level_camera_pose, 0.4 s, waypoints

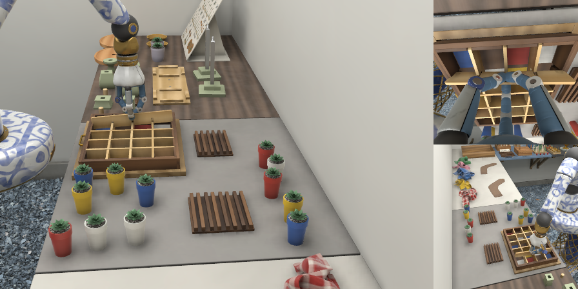R -236 573 1367, 3 100 -5, 90 -5 -44, 0, tips 0 -6 145, 6 2 145, -10 7 146. Base. Camera 639, 1 44 90, 100 -2 0
R441643592503600495590495456000t500500500i500500500m500500500 B500500500

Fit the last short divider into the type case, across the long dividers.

R441644592503600495590495456000t500506497i493496496m508495496
